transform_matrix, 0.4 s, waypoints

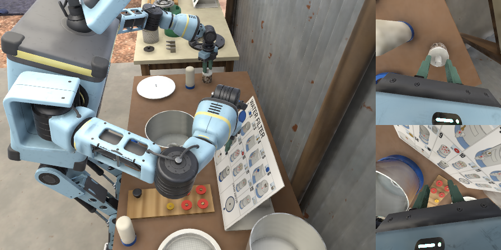R 502 -134 218, -1 0 -100, 75 -66 -1, 45. L 535 555 81, 0 1 -100, 72 69 1, 36. Base. Camera 355 -800 962, 3 72 -69, 100 -6 -1
right matrix: 0.665 0.747 -0.008 0.502 0.747 -0.665 0.004 -0.134 -0.002 -0.009 -1.000 0.218; gripper: 0.045
left matrix: -0.691 0.723 0.003 0.535 0.723 0.691 0.007 0.555 0.003 0.007 -1.000 0.081; gripper: 0.036
base: 0.000 0.000 0.000

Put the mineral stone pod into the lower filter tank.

left matrix: -0.692 0.722 0.005 0.535 0.722 0.692 0.007 0.555 0.002 0.009 -1.000 0.075
